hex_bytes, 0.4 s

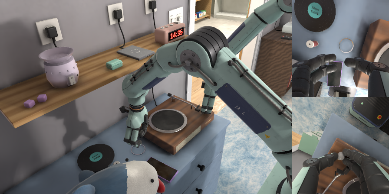R 272 713 982, -11 99 4, -31 0 -95, 11, tips 0 -17 177, 15 15 178, -15 18 179. L -79 696 752, -4 100 4, 46 -2 89, 20, tips 0 22 159, 15 -20 160, -15 -20 160. Camera 802, -4 53 85, 100 7 0

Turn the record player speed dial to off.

800801800800800800F038008008008007B38018007FC7EA72081D6027FD7F6802DE5800800800800800800800800800
